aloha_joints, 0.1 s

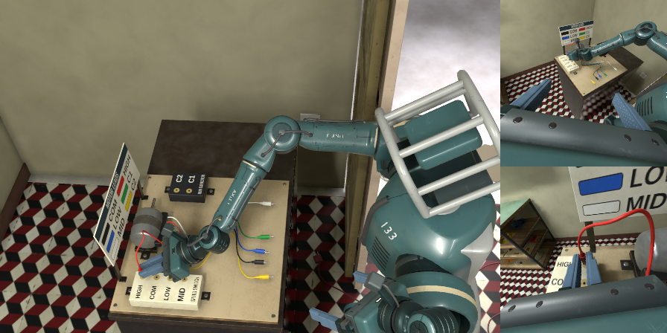R joints 96 3 -126 69 29 -41 -75, 691 24 64, 87 18 -46, 21 -98 1, 10. L joints 38 75 47 143 -52 95 27, 224 239 373, 67 -53 -52, -67 -74 -11, 110. Torso joints 446. Base. Camera 278 816 1398, 10 -65 -75, -99 -10 -5
[0.660, 1.316, 0.818, 2.497, -0.910, 1.653, 0.467, 1.00, 1.670, 0.048, -2.199, 1.205, 0.500, -0.718, -1.311, 0.09, 0.446, 0.000, 0.000, 0.000]

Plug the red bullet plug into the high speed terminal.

[0.655, 1.304, 0.816, 2.502, -0.918, 1.657, 0.466, 1.00, 1.611, 0.054, -2.162, 1.177, 0.464, -0.719, -1.335, 0.00, 0.448, 0.000, 0.000, 0.000]
